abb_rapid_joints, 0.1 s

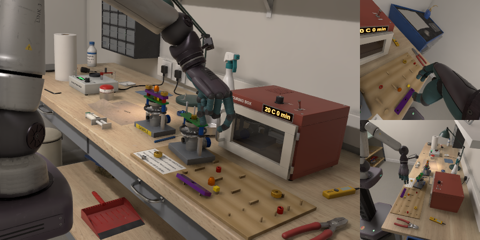R joints -34 14 -34 105 -33 57 93, 494 -67 174, 2 2 -100, 27 -96 -1, 37, tips 15 21 124, 24 73 125, 7 74 125, -10 40 66, -21 39 59. Torso joints 666. Base. Camera -97 -702 456, 58 75 -31, 80 -59 7
MoveAbsJ [-34.4,14.3,-34.1,105.1,-32.6,56.8,93.1], vmax, fine, tool0;
g_MoveTo 37.4;
Set_thumb [15.2,20.7,124.4];
Set_index [24.0,72.7,125.3];
Set_middle [6.8,73.6,124.8];
Set_ring [-10.2,40.2,66.2];
Set_little [-21.2,39.0,59.4];
Set_torso [665.7];
Set_base [0.0,0.0,0.0];

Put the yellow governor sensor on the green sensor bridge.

MoveAbsJ [-32.1,20.4,-36.4,105.7,-29.3,59.0,102.9], vmax, fine, tool0;
g_MoveTo 37.6;
Set_thumb [15.3,20.6,124.4];
Set_index [24.1,72.5,125.2];
Set_little [-21.6,39.1,59.0];
